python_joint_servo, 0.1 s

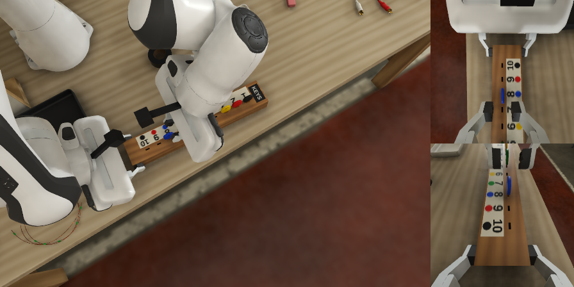R joints 1 28 -23 145 81 67 8, 425 -381 25, 19 80 -57, 97 -23 0, 60. L joints 41 50 19 91 37 22 95, 459 -279 82, -14 -56 -82, -97 23 1, 24. Camera 691 -333 687, -24 16 -96, 63 77 -3
right.servo_j([0.022, 0.491, -0.395, 2.535, 1.414, 1.161, 0.140])
right.gripper.move(0.060)
left.servo_j([0.713, 0.871, 0.329, 1.590, 0.649, 0.391, 1.660])
left.gripper.move(0.024)

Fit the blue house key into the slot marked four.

right.servo_j([0.023, 0.491, -0.395, 2.536, 1.415, 1.160, 0.139])
right.gripper.move(0.050)
left.servo_j([0.734, 0.929, 0.328, 1.538, 0.646, 0.366, 1.662])
